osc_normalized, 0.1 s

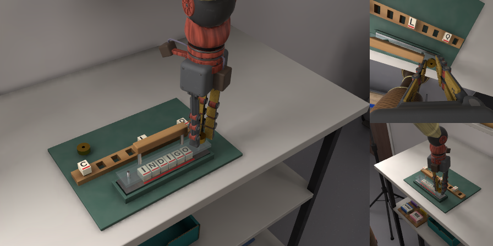R 562 -12 74, 0 0 -100, 47 -88 0, 26. Camera 69 340 597, 65 -42 -64, -52 -86 3

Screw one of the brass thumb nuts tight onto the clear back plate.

[0.000, 0.000, 0.000, 0.001, 0.001, -0.067, 0.39]
